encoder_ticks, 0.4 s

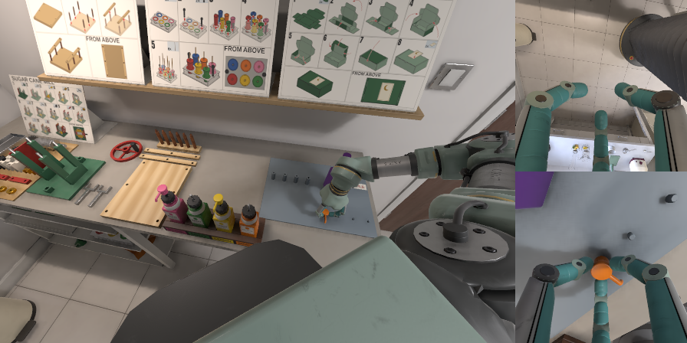R joints 51 79 -91 118 -137 70 51, 300 -419 35, 0 0 -100, -91 40 0, 24, tips 0 -20 147, 18 10 146, -17 10 147. L joints 14 130 14 103 -93 133 -117, 269 424 584, 0 0 -100, 5 -100 0, 40, tips 0 28 146, 24 -14 146, -24 -14 146. Torso joints 461. Head -25 50. Camera 93 -33 693, 58 -28 -77, -43 -90 0
2632,2946,1008,3388,488,2845,2630,24,0,-20,147,18,10,146,-17,10,147,2203,3527,2210,3217,991,3565,718,40,0,28,146,24,-14,146,-24,-14,146,461,1759,2617

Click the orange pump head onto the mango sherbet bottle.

2636,2950,1010,3393,489,2851,2627,7,0,-6,141,1,1,138,-3,2,138,2203,3527,2210,3217,991,3565,717,40,0,28,146,24,-14,146,-24,-14,146,461,1760,2617
